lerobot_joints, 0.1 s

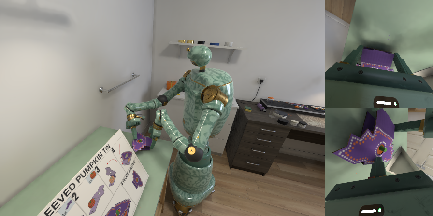R joints 58 -16 -32 47 88 -97 22, 518 161 60, -19 70 -69, -57 49 66, 0. L joints 39 39 -53 127 79 -125 107, 411 174 31, 27 0 -96, 0 100 0, 86. Torso joints 298. Base. Camera 467 942 657, -13 -89 -43, -99 11 7
{"right_j1.pos": 57.7, "right_j2.pos": -16.0, "right_j3.pos": -31.8, "right_j4.pos": 46.9, "right_j5.pos": 87.8, "right_j6.pos": -97.0, "right_j7.pos": 22.2, "right_grip.pos": 0, "left_j1.pos": 38.8, "left_j2.pos": 38.9, "left_j3.pos": -52.6, "left_j4.pos": 126.8, "left_j5.pos": 79.0, "left_j6.pos": -125.5, "left_j7.pos": 106.5, "left_grip.pos": 78, "t1.pos": 298.4, "forward.pos": 0.0, "left.pos": 0.0, "turn_left.pos": 0.0}

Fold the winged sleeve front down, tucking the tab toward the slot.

{"right_j1.pos": 59.7, "right_j2.pos": -16.7, "right_j3.pos": -31.1, "right_j4.pos": 42.3, "right_j5.pos": 87.4, "right_j6.pos": -95.6, "right_j7.pos": 19.4, "right_grip.pos": 0, "left_j1.pos": 38.7, "left_j2.pos": 39.0, "left_j3.pos": -52.7, "left_j4.pos": 126.7, "left_j5.pos": 79.0, "left_j6.pos": -125.6, "left_j7.pos": 106.9, "left_grip.pos": 73, "t1.pos": 298.4, "forward.pos": -0.1, "left.pos": 0.1, "turn_left.pos": 0.0}
